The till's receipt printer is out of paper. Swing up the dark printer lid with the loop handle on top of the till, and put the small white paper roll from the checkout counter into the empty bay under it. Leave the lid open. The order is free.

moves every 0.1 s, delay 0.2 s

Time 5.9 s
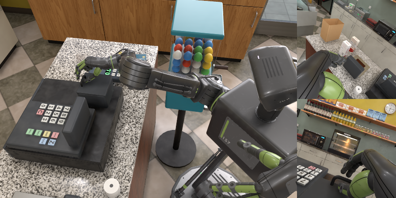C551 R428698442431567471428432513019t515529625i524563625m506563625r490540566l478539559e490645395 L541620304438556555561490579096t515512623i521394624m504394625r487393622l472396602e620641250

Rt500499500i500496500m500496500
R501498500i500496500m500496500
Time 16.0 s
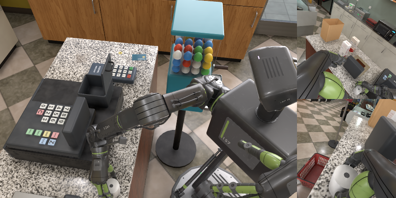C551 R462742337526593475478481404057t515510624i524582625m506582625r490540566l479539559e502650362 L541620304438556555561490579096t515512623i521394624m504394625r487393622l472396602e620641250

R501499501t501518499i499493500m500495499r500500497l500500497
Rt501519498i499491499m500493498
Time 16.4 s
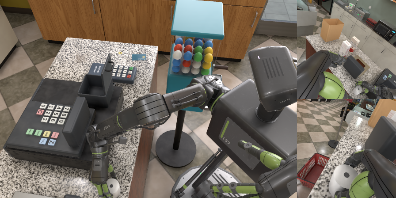C551 R462742337526593475478481404055t515512625i524582625m506581625r490540564l479539558e502650362 L541620304438556555561490579096t515512623i521394624m504394625r487393622l472396602e620641250

R499458504501499499500l501501498e511473509
R498453509504499498500t501518498r500500497l500500498e510469516
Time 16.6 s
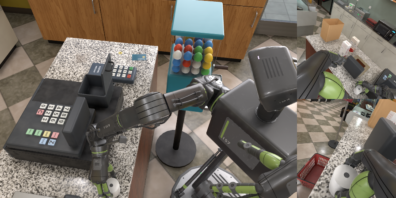C551 R462739337526593475478481404054t515512625i524581625m506581625r490540562l479540556e503649362 L541621304438556555561490579096t515512623i521394624m504394625r487393622l472396602e620641250

R495452514506498496500l500500498e508471520
R493451519508497495500m500492499r500501497l500500498e506475522
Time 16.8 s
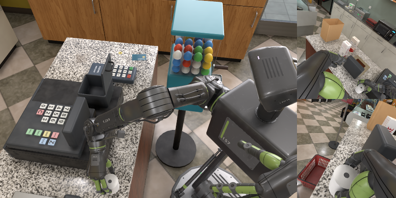C551 R462729339527593477478482404054t515512625i524581625m506580625r490540561l479540555e505643364 L541621304438556555561490579096t515512623i521394624m504394625r487393622l472396602e620641250

R492453522509498495500e505480520
R491454524509499495500r500501498l500501498e504487512
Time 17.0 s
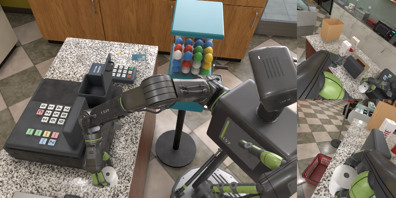C551 R461718342531593482480488403054t515512625i524581625m506580625r490540559l479540554e507637368 L541620304438556555561490579096t515512623i521394624m504394625r487393622l472396602e620641250

R491455526508500495500e502493507
R491457530505502496500
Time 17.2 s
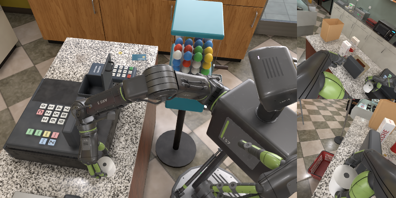C551 R459708347534593489480495402054t515511625i524581625m506580625r490541558l479540553e509632373 L541620304438556555561490579096t515512623i521394624m504394625r487393622l472396602e620641250

R490461534502504497500r499501499l500501499
R488464538500507498500
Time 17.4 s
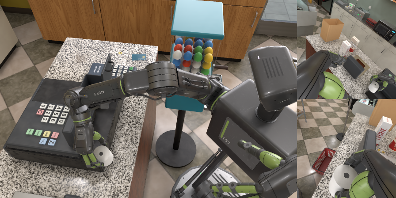C551 R457699353538592494480502402054t515511625i524581625m506580625r490541557l478541552e510630374 L541621304438556555561490579096t515512623i521394624m504394625r487393622l472396602e620641250

R487467542498509499500
R488471544497511500500
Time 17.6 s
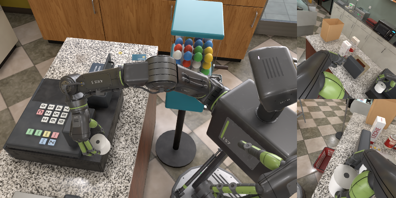C551 R455690361539592493476503403054t515511625i524581625m506580625r490542557l478542551e509628378 L541621304438556555561490579096t515512623i521394624m504394625r487393622l472396602e620641250

R488473545495513501500
R487475546493514502500
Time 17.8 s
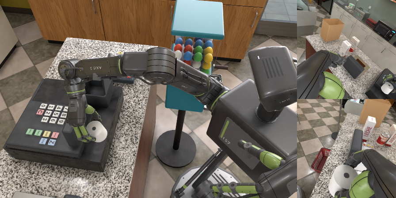C551 R452684370539591488469501405054t515511625i524581625m506580625r490542556l478542551e509626384 L541620304438556555561490579096t515512623i521394624m504394625r487393622l472396602e620641250

R487479547493515502500e499493536
R488483549494516503500e501494536
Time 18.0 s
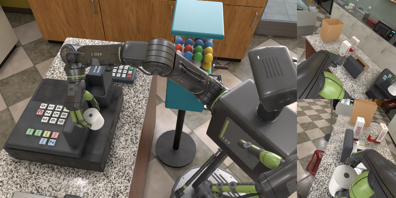C551 R449678380536591480459497409054t515511625i524581625m506580625r490542556l478542551e508624391 L541620304438556555561490579096t515512623i521394624m504394625r487393622l472396602e620641250

R490489551494516503500e502496533
R493495552495516504500e503497529
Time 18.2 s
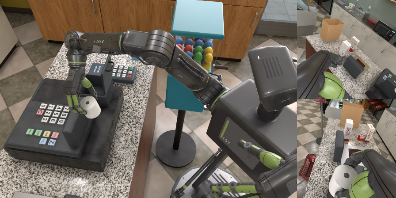C551 R446674390532590472448491415054t515511625i524581625m506580625r490542556l478542551e508622399 L541620304438556555561490579096t515512623i521394624m504394625r487393622l472396602e620641250

R495502552497516504500e504497526
R498509550499516504500e504499523
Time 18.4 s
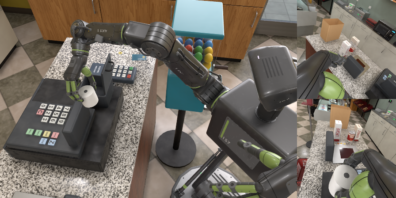C551 R443672402526590464439486422054t515511625i524581625m506580625r490542556l478542551e509621406 L541620305438556555561490579096t515512623i521394624m504394625r487393622l472396602e620641250

R501517548501515505500e504500520
R503522545503513505500e503501517
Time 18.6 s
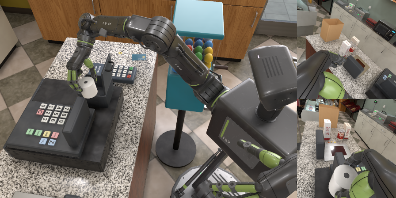C551 R442674413518589459430483431054t515511625i524581625m506580625r490542556l478542551e509620412 L541620305438556555561490579096t515512623i521394624m504394625r487393622l472396602e620641250

R505526542504512504500
R507531540505511504500
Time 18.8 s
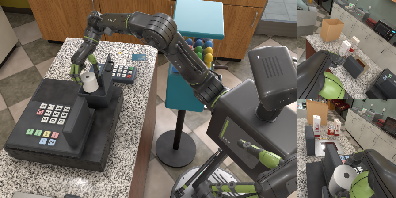C551 R442679423511590458423481439054t515511625i524581625m506580625r490542556l478542551e510621417 L541621304438556555561490579096t515512623i521394624m504394625r487393622l472396602e620641250

R506524529505508503500e496504505
R504511513503504502500e496503499
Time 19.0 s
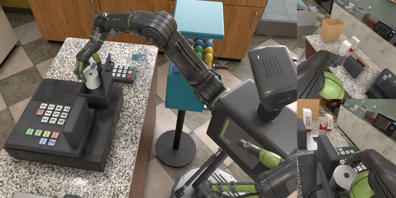C551 R443685433504592461418480446054t515511625i524581625m506580625r490542556l478542551e510621420 L541620305438556555561490579096t515512623i521394624m504394625r487393622l472396602e619641250

hold
hold
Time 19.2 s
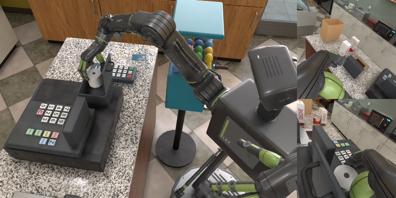C551 R443690439501593463416480449054t515511625i524581625m506580625r490542556l478542551e510622422 L541620305438556555561490579096t515512623i521394624m504394625r487393622l472396602e619641250

hold
R501498500
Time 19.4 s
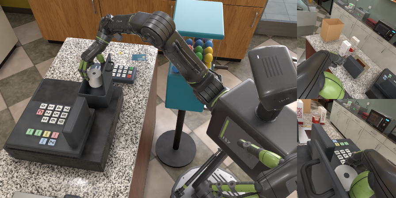C551 R444690438500593464416480449054t515511625i524581625m506580625r490542556l478542551e509622422 L541620305438556555561490579096t515512623i521394624m504394625r487393622l472396602e620641250

R501500500
R500512499500497500500
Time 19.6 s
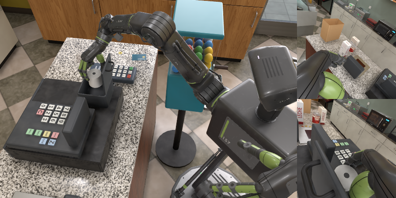C551 R443690438500593464416480449054t515511625i524581625m506580625r490542556l478542551e509622422 L541620304438556555561490579096t515512623i521394624m504394625r487393622l472396602e620641250

R499524497500494500500
R499529498500495500500
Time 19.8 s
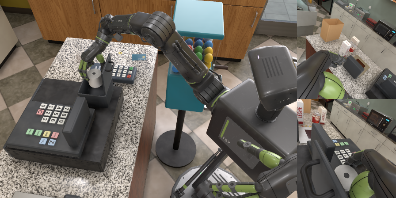C551 R443691438500593464416480449054t515511625i524581625m506580625r490542556l478542551e509622422 L541620305438556555561490579096t515512623i521394624m504394625r487393622l472396602e619641250

R500529499
R502528500
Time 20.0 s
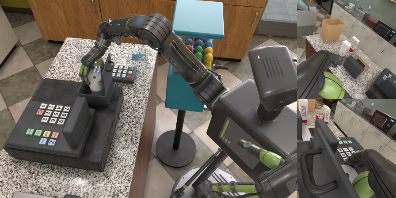C551 R443698438502593464419481445054t515511625i524581625m506580625r490542556l478542551e507625423 L541620305438556555561490579096t515512623i521394624m504394625r487393622l472396602e619641250

R502525499
R502519499
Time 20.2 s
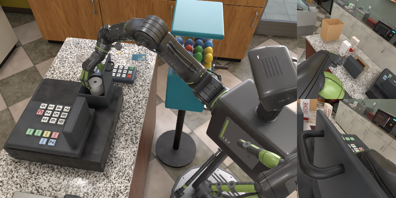C551 R443705438503593464419480444054t515511625i524581625m506580625r490542556l478542551e504628425 L541620305438556555561490579096t515512623i521394624m504394625r487393622l472396602e619641250

R502515500
R501512500500500500500
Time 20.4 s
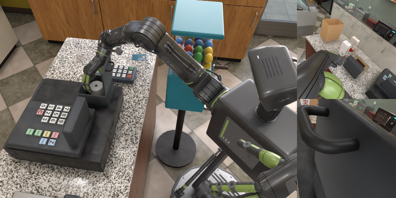C551 R443710438503593464419480444054t515511625i524581625m506580625r490542556l478542551e502630426 L541620305438556555561490579096t515512623i521394624m504394625r487393622l472396602e620641250

R501510500
R502505500e500502506
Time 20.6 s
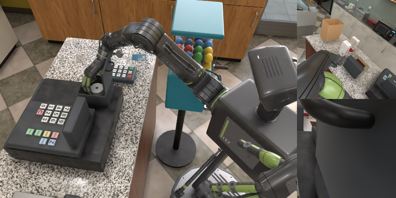C551 R443714438502593464419481444054t515511625i524581625m506580625r490542556l478542551e501632427 L541620305438556555561490579096t515512623i521394624m504394625r487393622l472396602e620641250

hold
hold
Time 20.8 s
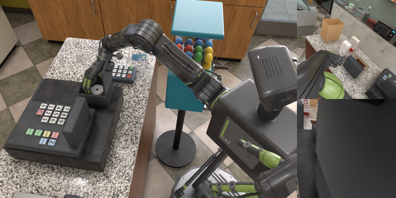C551 R443716438503593464419481444054t515511625i524581625m506580625r490542556l478542551e500633428 L541620305438556555561490579096t515512623i521394624m504394625r487393622l472396602e620641250

hold
hold
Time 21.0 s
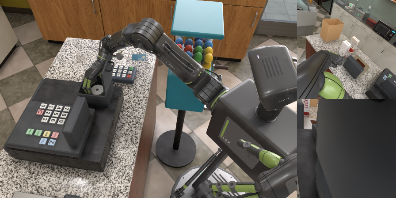C551 R443716438503593464419481444054t515511625i524581625m506580625r490542556l478542551e501633429 L541620305438556555561490579096t515512623i521394624m504394625r487393622l472396602e620641250

hold
R501499499
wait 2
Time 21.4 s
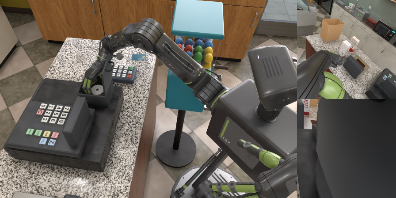C551 R443716438503593464419481444054t515511625i524581625m506580625r490542556l478542551e501633429 L541620305438556555561490579096t515512623i521394624m504394625r487393622l472396602e620641250

R502498499t501514498i500493499m499494499r500501500
R502497499t500505500i500498500m500498500
Rt500499500i500501500m500501500r500499500
R501497499t500497500i500503500m500503500r500499500
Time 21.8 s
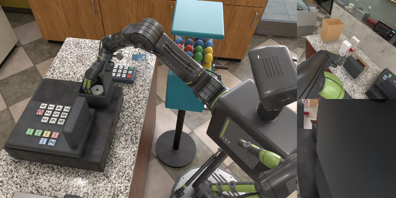C551 R443716438503593464419481444054t515511625i524581625m506580625r490542556l478542551e501633429 L541620305438556555561490579096t515512623i521394624m504394625r487393622l472396602e619641250

R501496499t500496500i500504500m500504500
R501493499t500497500
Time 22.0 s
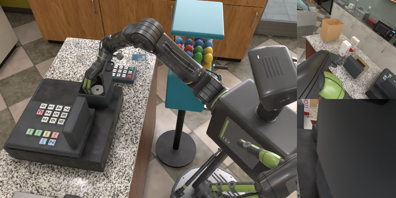C551 R443716438503593464419481444056t515510625i524581625m506581625r490542556l478542551e501632428 L541620305438556555561490579096t515512623i521394624m504394625r487393622l472396602e619641250

R501486500t500499500m500503500r500500501l500500501
R501478500r500500503l500498504
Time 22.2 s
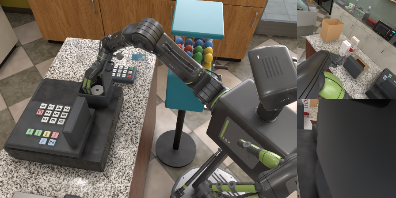C551 R443715437503593464419481444060t515508625i524583625m506583625r490542556l478542551e501632428 L541620305438556555561490579096t515512623i521394624m504394625r487393622l472396602e620641250

R502468500r500499504l500499503
R501461500r500499507l501498505
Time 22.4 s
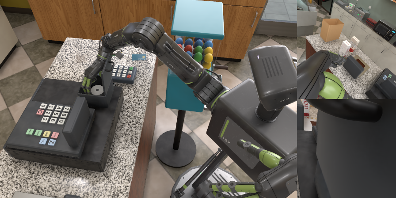C551 R443713437503593464419481444063t515507625i524585625m506585625r490542556l478542551e502631428 L541620305438556555561490579096t515512623i521394624m504394625r487393622l472396602e620641250

R496458503498502502500l500500503
R491459506497504505500r500500504l500500503
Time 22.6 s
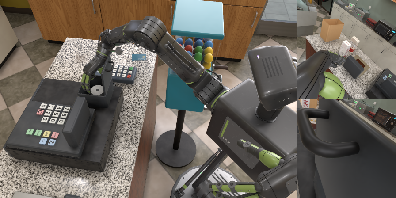C551 R443706437503593464419480444064t515507625i524585625m506586625r490541559l478541554e504629426 L541620305438556555561490579096t515512623i521394624m504394625r487393622l472396602e620641250

R485463510495506508500r500500502l500500502
R480468513494508510500r500500502e501500506
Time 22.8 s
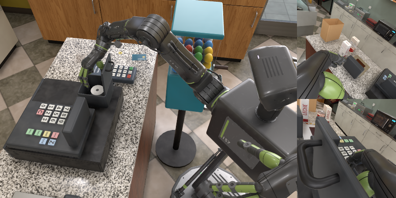C551 R442697438501593463419479445063t515507625i524585625m506586625r490540563l478540556e506626425 L541620304438556555561490579096t515512623i521394624m504394625r487393622l472396602e620641250

R478470514494509511500e499502506
R480473512494508511500l501500501
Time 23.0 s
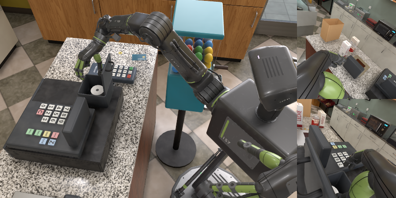C551 R438689440494591460418473450063t515507625i524585625m506586625r490540564l478540557e508625426 L541620304438556555561490579096t515512623i521394624m504394625r487393622l472396602e620641250

R489483507496505507500
hold
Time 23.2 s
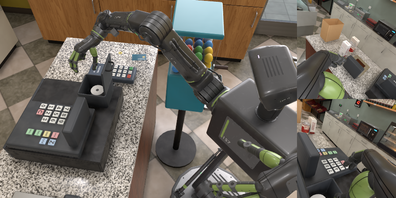C551 R433683443484589457418464456063t515507625i524585625m506586625r490540566l478540558e508625427 L541620305438556555561490579096t515512623i521394624m504394625r487393622l472396602e620641250

R501498500l500499501
hold
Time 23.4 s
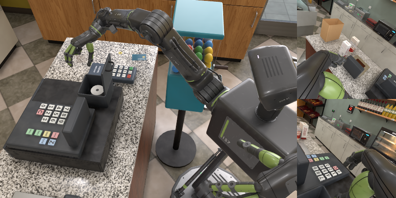C551 R429679445477586454418458461063t515507625i524585625m506586625r490540566l479540559e508625429 L541620305438556555561490579096t515512623i521394624m504394625r487393622l472396602e620641250

hold
hold
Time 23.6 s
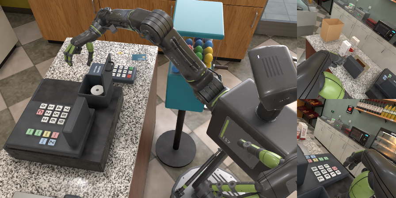C551 R429678445477586454418457461063t515507625i524585625m506586625r490540566l479540559e508625429 L541620305438556555561490579096t515512623i521394624m504394625r487393622l472396602e620641250

hold
hold
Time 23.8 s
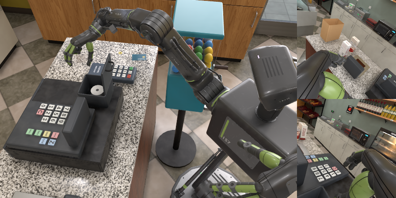C551 R429678445477586454418457461063t515507625i524585625m506586625r490540566l478539560e508625429 L541620305438556555561490579096t515512623i521394624m504394625r487393622l472396602e620641250

hold
hold
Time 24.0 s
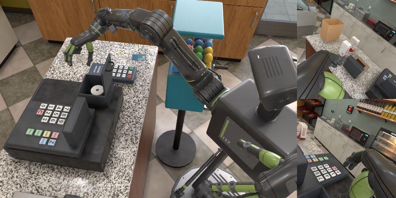C551 R429678445477586454418457461063t515507625i524585625m506586625r490540566l478539560e508625429 L541620305438556555561490579096t515512623i521394624m504394625r487393622l472396602e620641250

hold
hold
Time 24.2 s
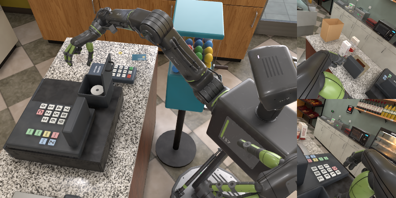C551 R429679445477586454418457461063t515507625i524585625m506586625r490540566l478539560e508625429 L541620305438556555561490579096t515512623i521394624m504394625r487393622l472396602e620641250

done
